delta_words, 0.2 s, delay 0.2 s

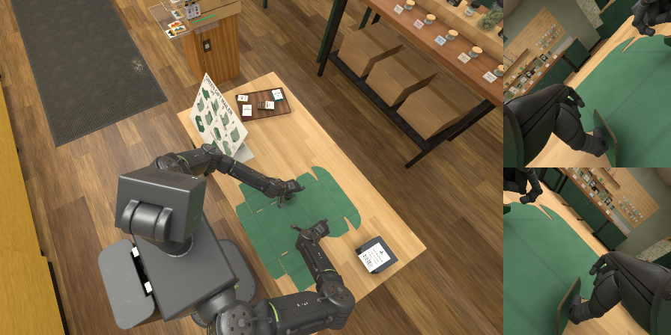R 317 1168 270, 14 98 11, 78 -18 60, 30, tips 21 10 91, 13 68 92, 5 37 62, -8 34 56, -18 33 50. L 223 1169 439, 17 98 6, -92 18 -35, 30, tips 21 -10 91, 13 -68 91, 5 -37 62, -8 -34 56, -18 -33 50. Base. Camera 1219, 1 90 44, 100 -1 0

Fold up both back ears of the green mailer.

R left 11 down 39 away 20 tipaway 1 ccw 4 tipright 1 open 3t500497500i500500500m500499500r500500499l500500500 L right 10 down 40 near 20 tipaway 1 cw 4 tipright 2 open 2t498503500i500501500m500500501r500500500l500501500 B501500500
